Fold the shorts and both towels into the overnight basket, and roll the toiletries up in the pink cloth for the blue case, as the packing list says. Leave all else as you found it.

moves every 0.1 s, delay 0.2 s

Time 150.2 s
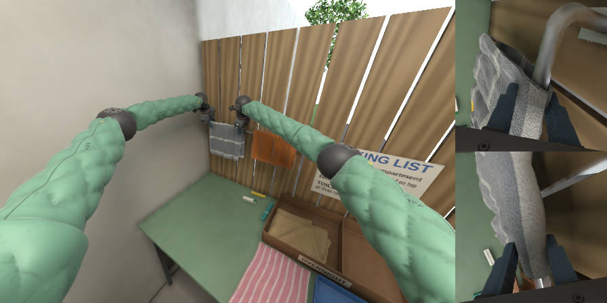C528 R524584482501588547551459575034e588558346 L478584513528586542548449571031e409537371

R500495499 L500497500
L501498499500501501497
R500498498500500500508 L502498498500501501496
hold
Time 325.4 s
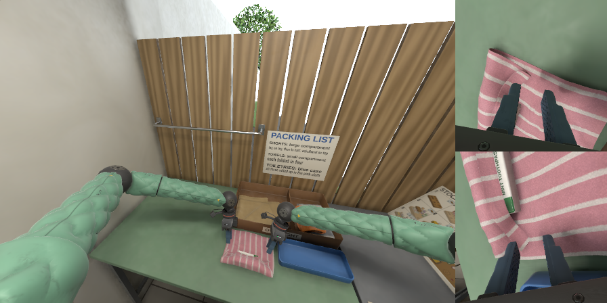C527 R553693363465589472523537590029e661595302 L505693375501592461523537590026e393589366

R490486494508499493508 L485477513508502498505
R486486492509499493500 L480478514508503498500
R484489490509499493507 L478479515508503498504
R484493490508499493500 L479481516508503498500
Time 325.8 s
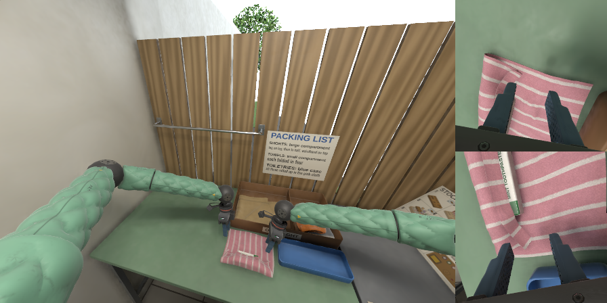C527 R551687363473595482524524594044e661589303 L501685381503596472527526593036e386582365

R483496491508499492505 L480483516508503498500
R481498491509499492500 L481485517507503499500e487490494
R481500491509500492504 L481486516506502499500e490491495
R480501491508500492500 L482488516505502499500e491494495
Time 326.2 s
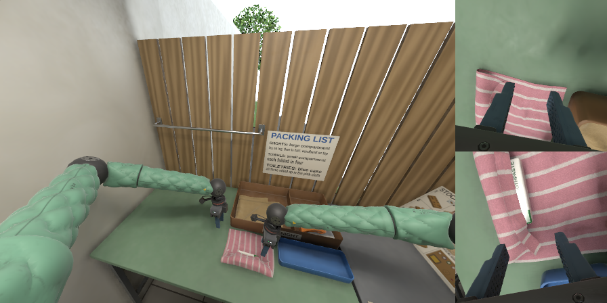C527 R544684359484599495525509596056e658585308 L492677388505599484532514594040e377577361

R479502492508500493503 L482489515505502500500e491495495
R478503492508500493500 L484490514505503500500e493495496
R479504492507500493503 L484492514504502500500
R481504493506500494500 L486494513503502499500
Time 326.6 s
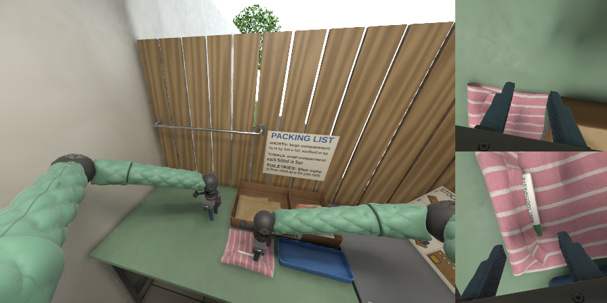C527 R535685356495600507525494597063e651586316 L484672396506599491535506593040e370572357

R485504493505501496500e480505514 L489495510503501499500
R491502495 L494496505502501500500
R497500498501500499500 L499497501
hold
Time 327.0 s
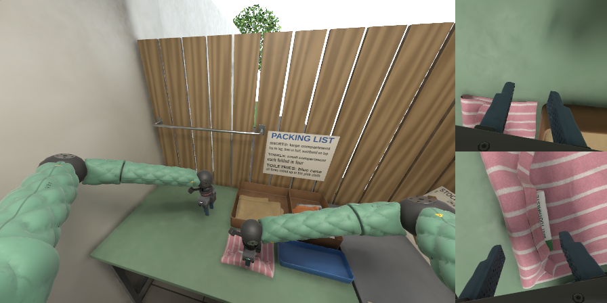C527 R527688353504599516525483596066e641588323 L478670401507600496538501593040e366571354

hold
R501498499
hold
L500498498
